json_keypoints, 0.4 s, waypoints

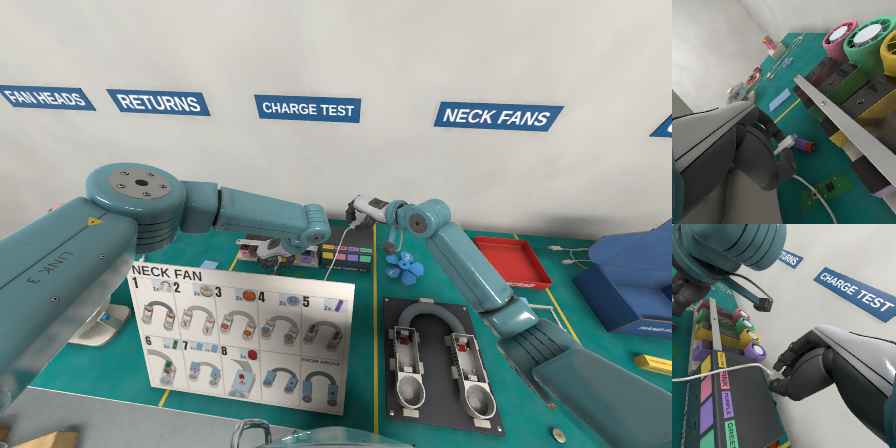R 576 -52 158, 31 29 -91, 66 62 42, 12, tips 14 31 125, 22 57 125, 3 58 125. L 484 164 71, -3 6 -100, -6 -100 -6, 0, tips 18 -35 106, 19 -56 107, 6 -45 63. Base. Head 0 46. Camera 136 0 603, 70 0 -72, 0 -100 0
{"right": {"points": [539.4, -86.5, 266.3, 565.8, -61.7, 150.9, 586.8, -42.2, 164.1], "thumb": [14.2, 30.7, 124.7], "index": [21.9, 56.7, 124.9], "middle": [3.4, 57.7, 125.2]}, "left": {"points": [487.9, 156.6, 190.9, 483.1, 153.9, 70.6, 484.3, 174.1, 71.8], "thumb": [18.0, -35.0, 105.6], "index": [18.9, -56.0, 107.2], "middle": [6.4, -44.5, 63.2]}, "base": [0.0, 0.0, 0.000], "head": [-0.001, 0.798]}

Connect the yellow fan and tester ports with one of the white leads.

{"right": {"points": [539.7, -86.8, 266.5, 569.7, -58.5, 153.4, 583.4, -45.8, 162.0], "thumb": [17.5, 52.7, 117.6], "index": [20.5, 43.5, 119.2], "middle": [4.6, 50.5, 122.2]}, "left": {"points": [496.4, 155.7, 153.8, 491.9, 152.4, 33.5, 493.0, 172.7, 34.6], "thumb": [20.1, -48.4, 98.6], "index": [21.6, -42.1, 98.3], "middle": [6.4, -44.1, 63.4]}, "base": [-0.1, 0.0, 0.000]}
